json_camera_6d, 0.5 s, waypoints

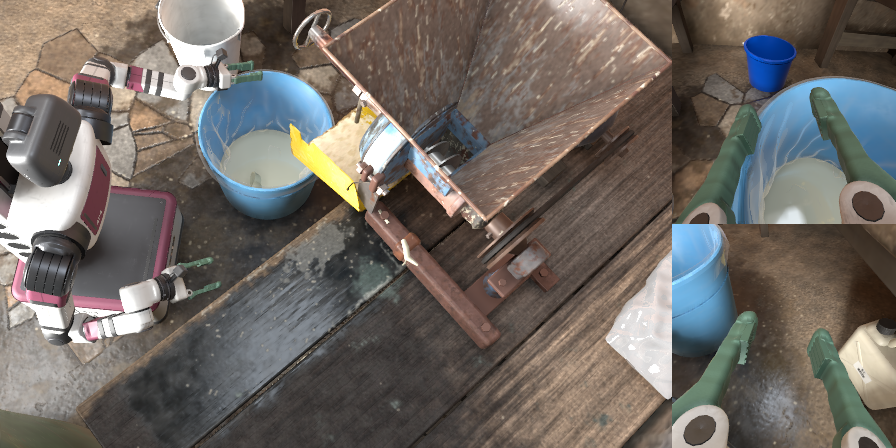R -330 131 1715, 76 -22 62, 34 94 -8, 51. L -251 -464 1974, 86 -22 46, 49 62 -62, 50. Camera 2141, 9 -34 -94
{"right": {"position": [-0.330, 0.131, 1.715], "rotation": [0.560, -0.270, -0.784, 0.335, 0.938, -0.083], "gripper": 0.051}, "left": {"position": [-0.251, -0.464, 1.974], "rotation": [0.151, -0.754, -0.639, 0.486, 0.620, -0.616], "gripper": 0.050}}

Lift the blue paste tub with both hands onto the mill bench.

{"right": {"position": [-0.330, 0.131, 1.715], "rotation": [0.560, -0.270, -0.783, 0.335, 0.939, -0.084], "gripper": 0.051}, "left": {"position": [-0.234, -0.492, 2.009], "rotation": [0.619, -0.522, -0.586, 0.134, 0.806, -0.577], "gripper": 0.050}}
